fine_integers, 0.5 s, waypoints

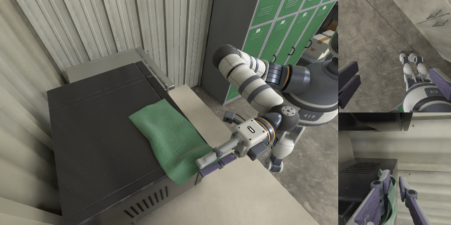R 534 -431 289, 68 -72 -12, 8 -9 99, 16. L 338 221 272, 0 0 -100, 0 -100 0, 120. Camera 702 -455 662, -60 -20 -77, -28 96 -3
53396,-43149,28884,16034,6306,5635,1636,33826,22055,27221,31405,-1,38,12000

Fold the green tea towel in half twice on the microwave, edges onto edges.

53396,-43148,28878,16032,6288,5623,42,33818,22056,27191,31404,-1,36,12000
